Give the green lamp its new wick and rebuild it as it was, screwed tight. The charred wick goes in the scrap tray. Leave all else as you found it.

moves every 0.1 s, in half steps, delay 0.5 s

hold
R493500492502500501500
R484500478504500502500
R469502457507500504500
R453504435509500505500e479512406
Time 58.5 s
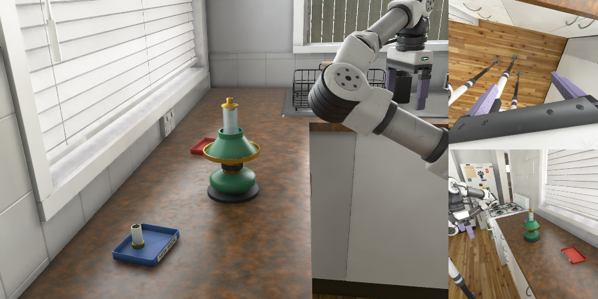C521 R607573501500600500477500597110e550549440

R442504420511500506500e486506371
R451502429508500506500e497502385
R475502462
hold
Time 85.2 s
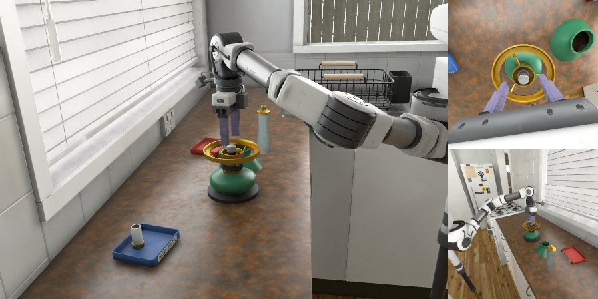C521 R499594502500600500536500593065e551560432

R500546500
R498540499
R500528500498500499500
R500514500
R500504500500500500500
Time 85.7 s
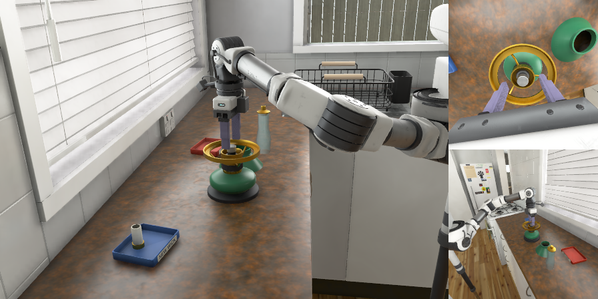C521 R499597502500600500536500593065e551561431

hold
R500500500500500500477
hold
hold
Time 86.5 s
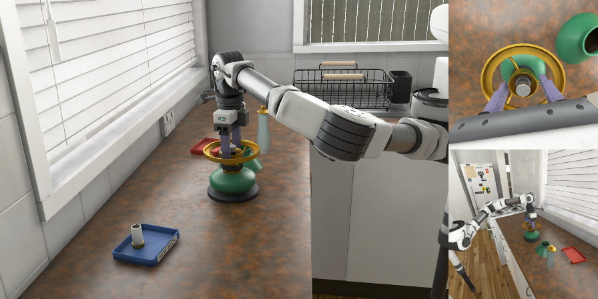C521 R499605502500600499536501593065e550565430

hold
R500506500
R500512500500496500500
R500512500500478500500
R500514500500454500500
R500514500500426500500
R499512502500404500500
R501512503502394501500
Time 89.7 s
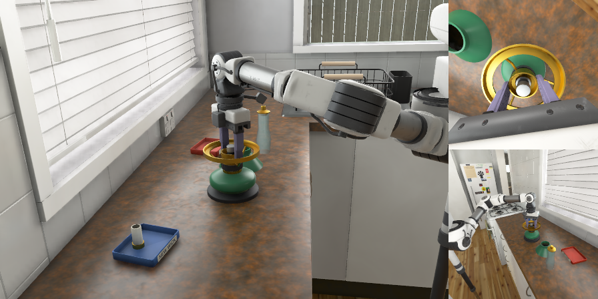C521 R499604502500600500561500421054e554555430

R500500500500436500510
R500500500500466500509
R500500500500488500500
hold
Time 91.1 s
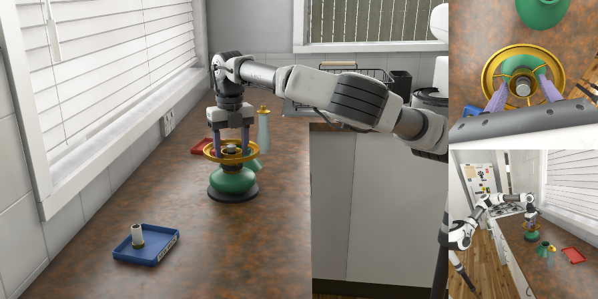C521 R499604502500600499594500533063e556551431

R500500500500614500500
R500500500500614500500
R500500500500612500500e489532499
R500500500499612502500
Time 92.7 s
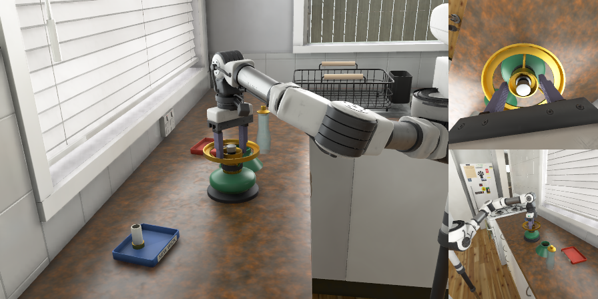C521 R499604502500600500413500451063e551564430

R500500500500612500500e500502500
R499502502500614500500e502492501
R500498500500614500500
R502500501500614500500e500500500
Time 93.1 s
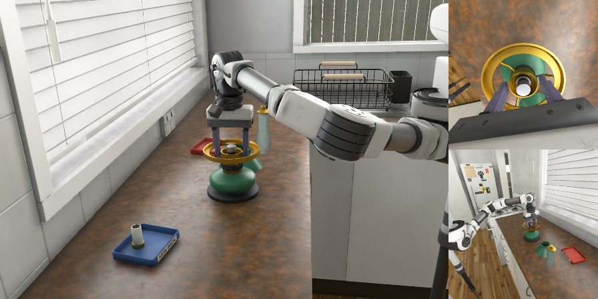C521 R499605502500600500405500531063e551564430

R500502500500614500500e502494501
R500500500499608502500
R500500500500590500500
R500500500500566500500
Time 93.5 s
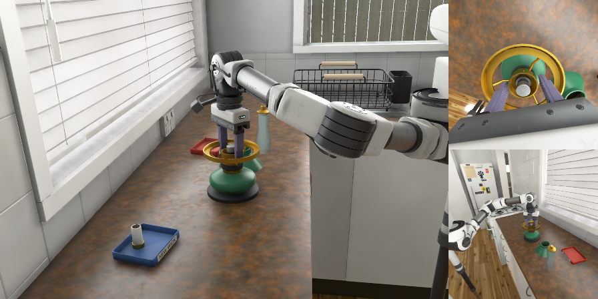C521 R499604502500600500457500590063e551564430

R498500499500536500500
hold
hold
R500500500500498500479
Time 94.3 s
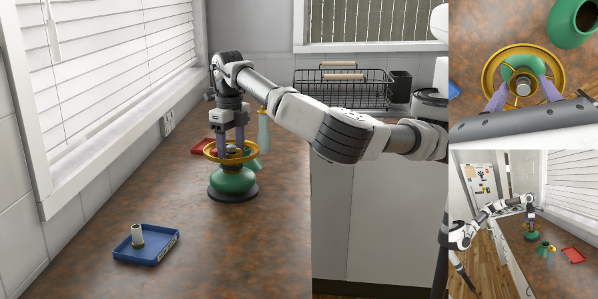C521 R499604502500600500563500578063e550567430

hold
R500500500500478500500
R500502500500452500500
R500502500500422500500
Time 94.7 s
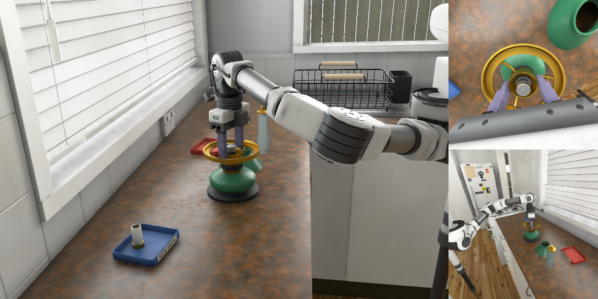C521 R499604502500600500562500578055e550567430

R500502500500400500500
R500502500500388500500e512468499
R500502500500386500500
R502504501500386500500
R501504503500386500500
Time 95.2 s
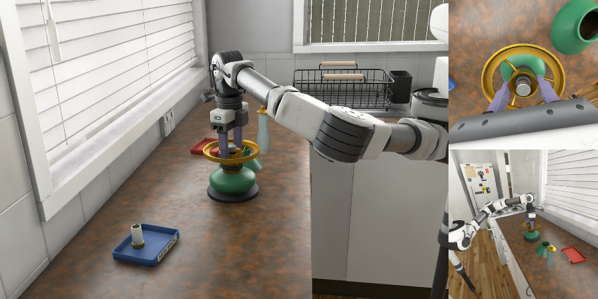C521 R499604502500600500549500587055e550566430

R501504503500384500500
R501504503500384500500e504490502
R501504503501386498500
R501504503501386498500e497506501
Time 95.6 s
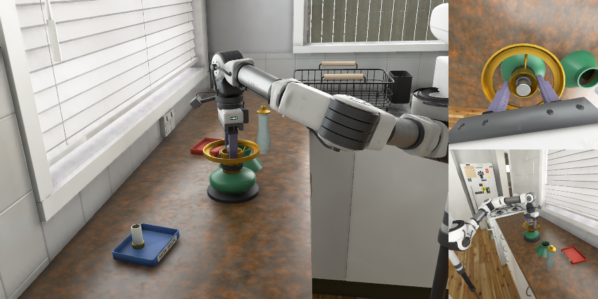C521 R499604502500600500475500597055e552560430

R501504503501386498500e498508499
R501504503501386498500e500502500
R501504503501386498500e498506499
R501504503502384501500
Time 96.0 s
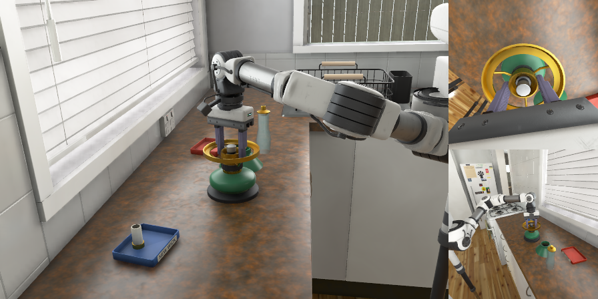C521 R499604501500600499411500546055e554555430

R499504502502384501500e498504499
R499504502502386501500e496506498
R499504502502386501500e499504497
R499504502502386501500e499506497
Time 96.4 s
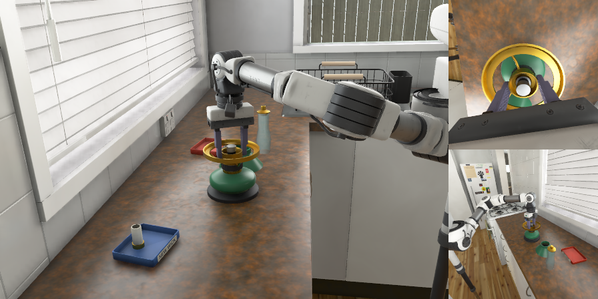C521 R499604501500600499406500467055e554554431

R499504502502386501500
R499504502502384501500e497510496
R499504502502384501500
R499504502502386501500e499506497
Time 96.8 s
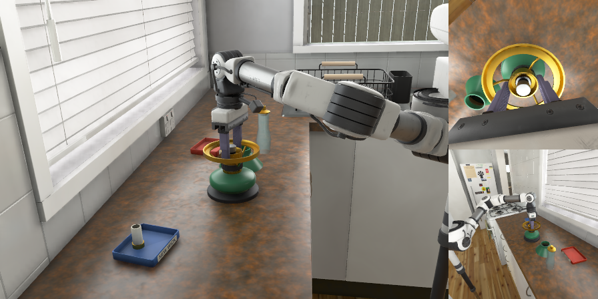C521 R499604501500600499461499408055e554555431

R499504502502386501500e499506497
R499504502500386500500
R499506502500384500500e506486501
R500506500500388500500e501502498
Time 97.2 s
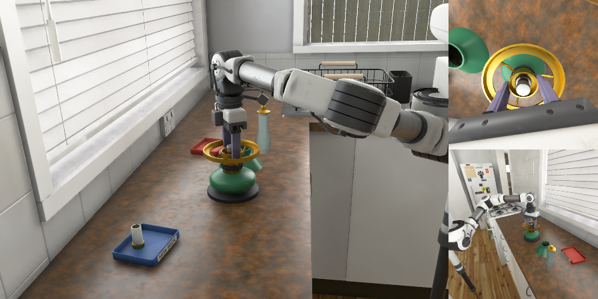C521 R499604502500600499542499409055e554554431

R500506500500410500500
R500506500500436500500e503496499
R500506500500464500500
hold
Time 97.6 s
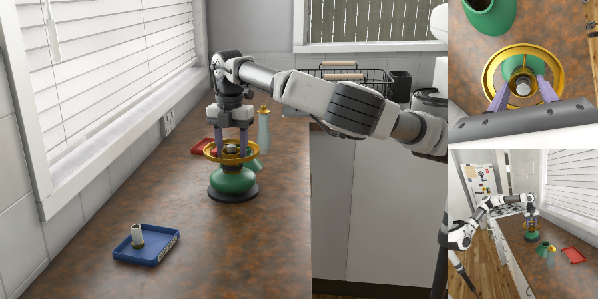C521 R499604502501600499595499469055e555554431

hold
hold
R500504500
R500502500500500500510
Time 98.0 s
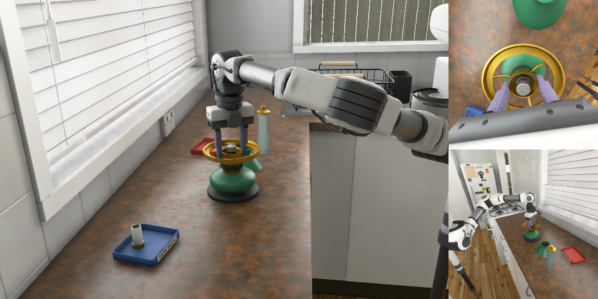C521 R499604502500600500594500534055e555552431

R502500501500500500508
hold
R500500500500502500500
hold
R499500502
R499500502500504500500
R500500500500522500500
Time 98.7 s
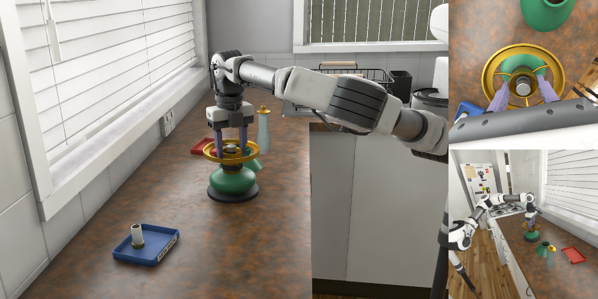C521 R499604502500600500592500540055e555552431

R500500500500546500500
R500500500500574500500
R500500500499594502500
R501500498499604502500
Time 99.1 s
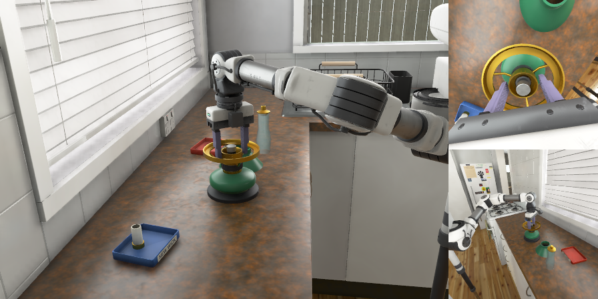C521 R499604502500600500592500539063e555552431

R501500498500606500500e487536495
R500500500500606500500
R498502499500606500500
R500500500500608500500
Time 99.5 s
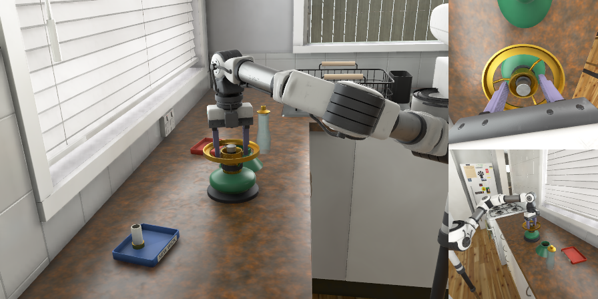C521 R499604502500600499600500500063e554554431

R500500500500608500500e497508501
R500500500500606500500e502494501
R500500500500606500500
R500500500500606500500e498506499
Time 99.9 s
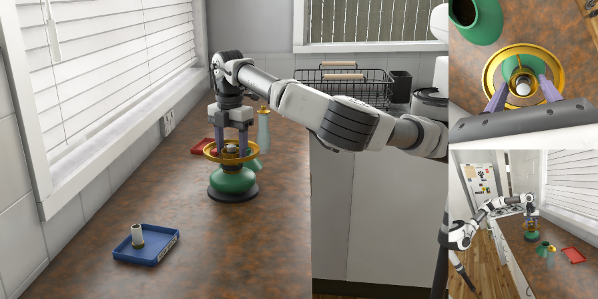C521 R499604502500600499572500431063e552561430

R500502500500606500500e503494499
R500500500500606500500
R500498500500606500500
R500500500500608500500e504496497
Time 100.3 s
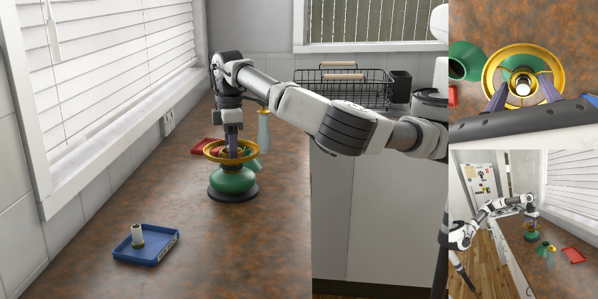C521 R499604502500600499504499400063e551563430

R500502500500608500500
R500500500500606500500
R499500502500606500500e500502500
R498500499500606500500e505488498
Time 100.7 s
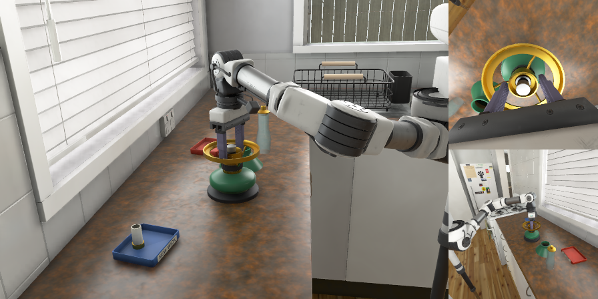C521 R499604502500600499433500426063e551563430

R501498498500606500500
R502500501500606500500e501500498
R499502502500608500500e502494501
R500500500500606500500
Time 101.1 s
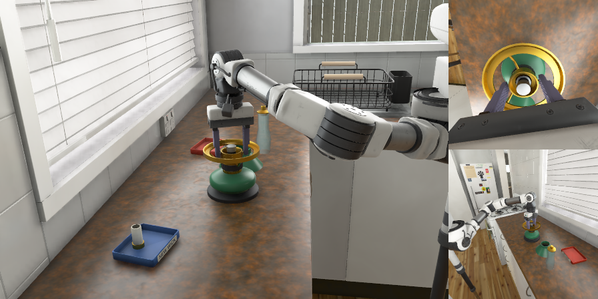C521 R499604502500600499400500494063e550565430

R500500500500606500500e498508499
R500500500500606500500e503494499
R500500500500606500500
R500500500500606500500e498508499
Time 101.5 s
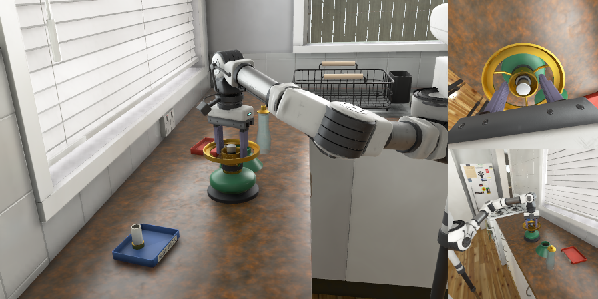C521 R499604502500600499424500565063e551564430

R500502500500604500500
R498500499500586500500
R500498500500564500500
R500500500500536500500
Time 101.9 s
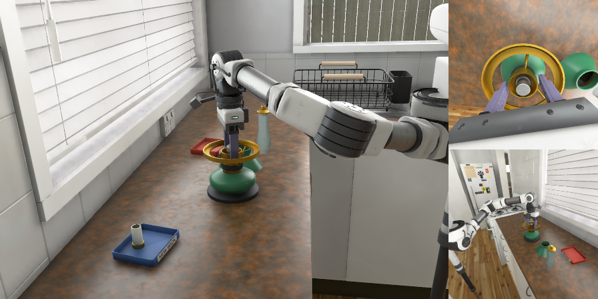C521 R499604502500600499490501600063e551564430

hold
hold
R500500500500498500479
hold
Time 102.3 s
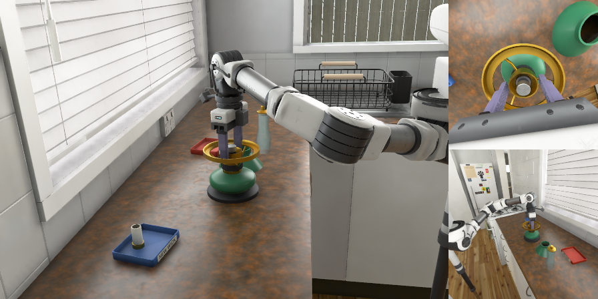C521 R499604502500600500555500584063e550567430

hold
hold
hold
hold
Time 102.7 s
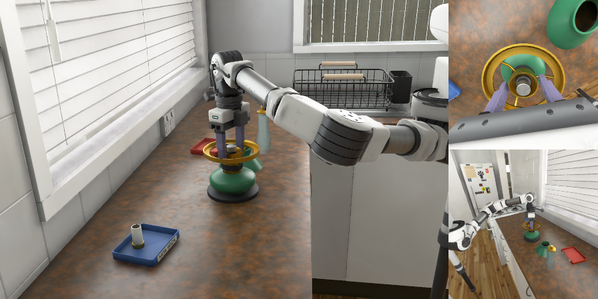C521 R499604502500600500563500578063e550568430

hold
hold
R500500500500478500500
R500502500500452500500
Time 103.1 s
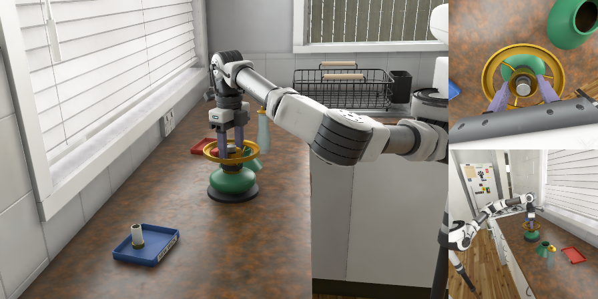C521 R499604502500600500563500578055e550568430

R500502500500422500500
R500502500500400500500
R500502500500388500500
R500502500500386500500
R500502500500386500500
R502502501500386500500
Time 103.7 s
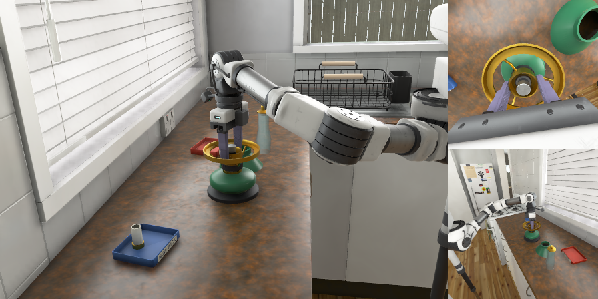C521 R499604502500600500549500587055e550567430

R501502503500386500500
R501502503500384500500
R501502503500384500500e505484503
R501502503501386498500e500498500
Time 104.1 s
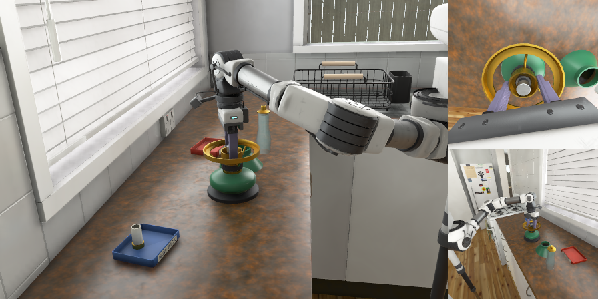C521 R499604502500600500475500597055e552562430

R501504503501386498500e500498500
R501504503501386498500e498504499
R501504503501386498500
R499504502501386498500e496510498
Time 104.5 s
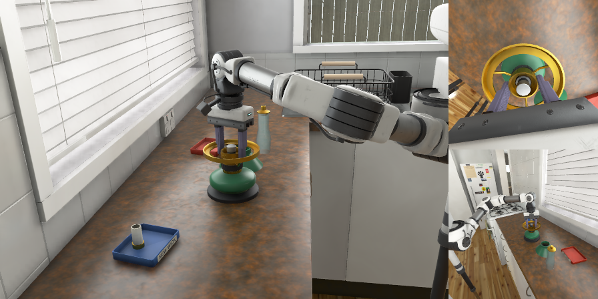C521 R499604501500600499412500547055e554555430

R499504502501384498500e498508499
R499504502503384499500e500500500
R499504502502386501500e498504499
R499504502502386501500
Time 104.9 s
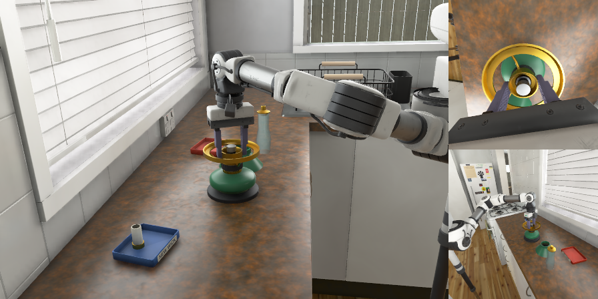C521 R499604501500600499406499467055e554554430

R499504502502384501500e496510498
R499504502502384501500
R499504502502386501500e499508497
R499504502502386501500e499508497
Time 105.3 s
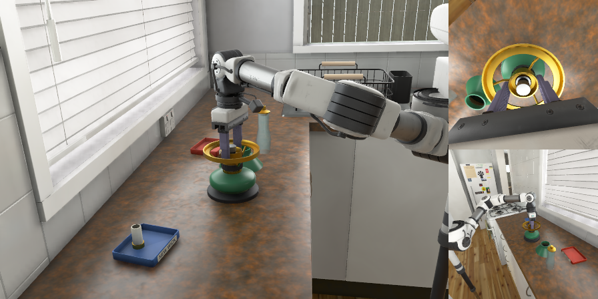C521 R499604501500600499461499408055e555554431

R499504502502386501500e499504497
R499504502502384501500e499504497
R499504502502384501500e503496499
R499504502502390501500
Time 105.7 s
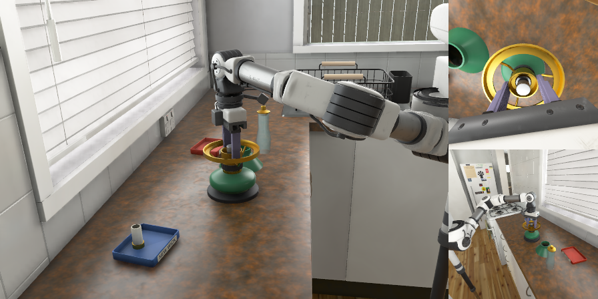C521 R499604502500600499541499409055e554554431

R499504502500410500500
R499504502500434500500
R500504500500464500500
hold
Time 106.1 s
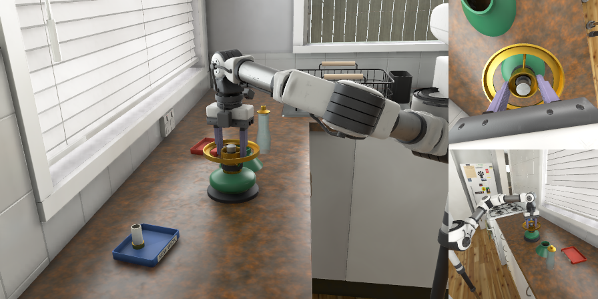C521 R499604502500600499595499469055e554554431

hold
R501502503
R501500503500500500510
R501500503500500500508e496508498
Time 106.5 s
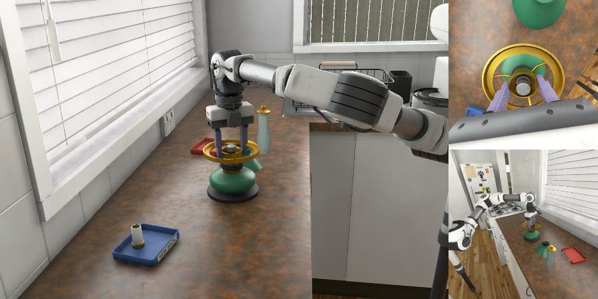C521 R499604502500600499594500534055e556550432

Re497508496
hold
hold
R500500500
R498500499500506500500
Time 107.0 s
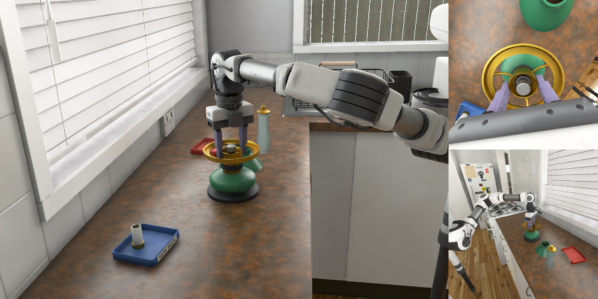C521 R499604502500600499592500540055e556549432

R498500499500524500500
R500500500500546500500
R500500500502576501500
R501500498502600501500
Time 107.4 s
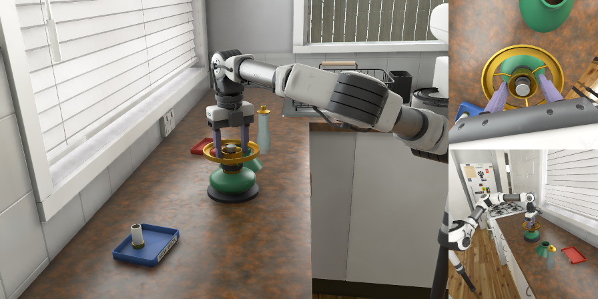C521 R499604502500600499592500539063e556550432

R501500498499612502500
R500500500499614502500
R500500500500614500500
R498500499500614500500
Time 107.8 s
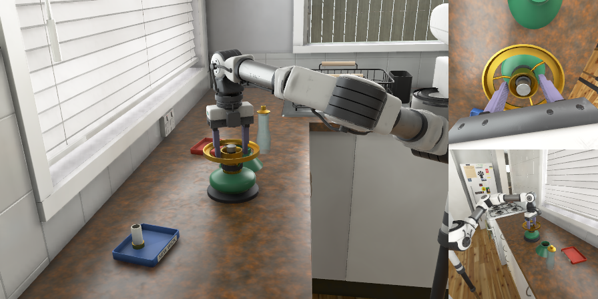C521 R499604502500600499599500517063e555552431

R498500499500614500500
R500500500500614500500
R500500500499614502500e498508499
R500500500499614502500e500500500
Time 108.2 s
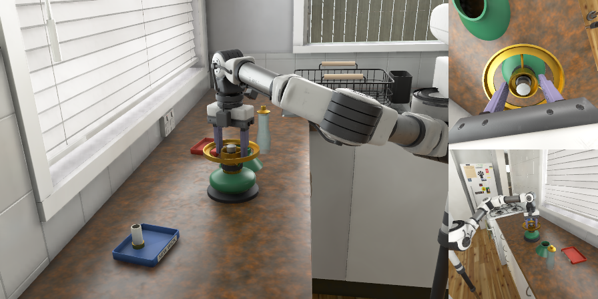C521 R499604502500600500581500441063e553558430

R500500500500614500500
R500500500500616500500e500498500
R500502500500616500500e503494499
R500500500500614500500
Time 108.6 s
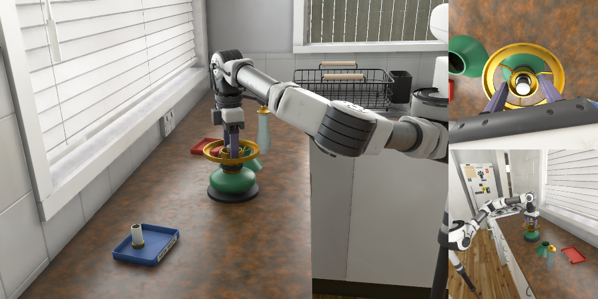C521 R499604502500600500511500401063e551563430

R502500501500614500500e503496499
R500500500500614500500
R500500500500614500500
R500500500500614500500e503494499
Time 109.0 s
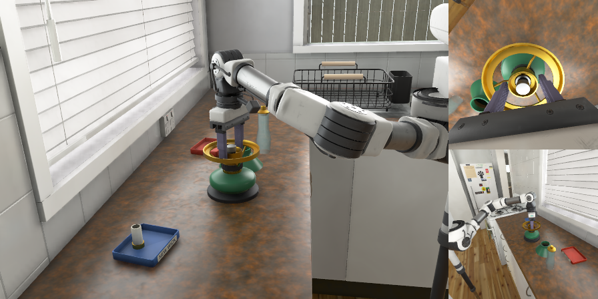C521 R499604502500600499434499425063e551564430

R500502500500614500500
R501498498499614502500e497506501
R499500502500614500500e502494501
R497500501500614500500
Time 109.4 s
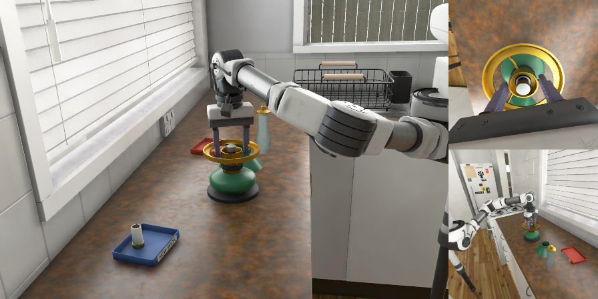C521 R499603502500600499400500497063e551563430

R500498500500614500500e498506499
R502500501500616500500e503496499
R500502500500616500500e503494499
R501500498500610500500
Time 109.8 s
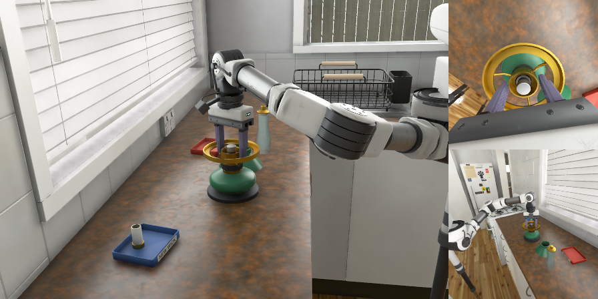C521 R499604502500600499430500572063e551565430

R500500500500590500500
R500502500499566502500
R500500500499536502500
hold
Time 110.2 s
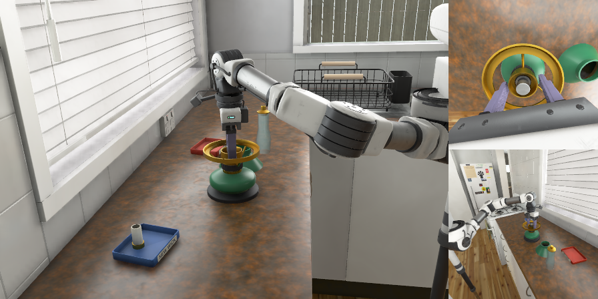C521 R499604502500600500506500600063e551564430

hold
R500500500500498500479
hold
hold
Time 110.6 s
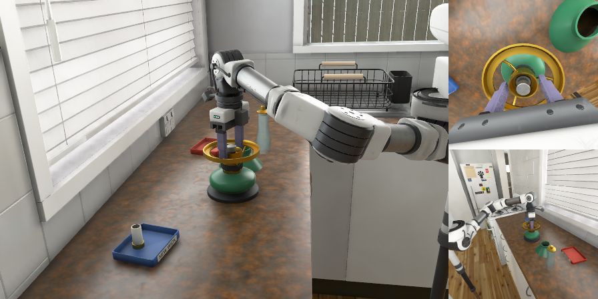C521 R499604502500600499560501580063e550566430

R500500500
hold
hold
R500502500500478500500
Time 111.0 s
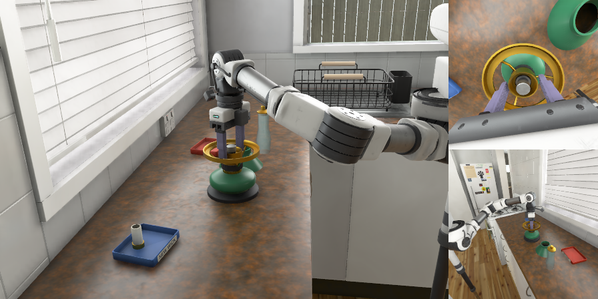C521 R499604502500600499562501579060e550566430

R500502500500452500500
R500502500501422498500
R500502500501400498500
R500502500501388498500
R499504502501386498500
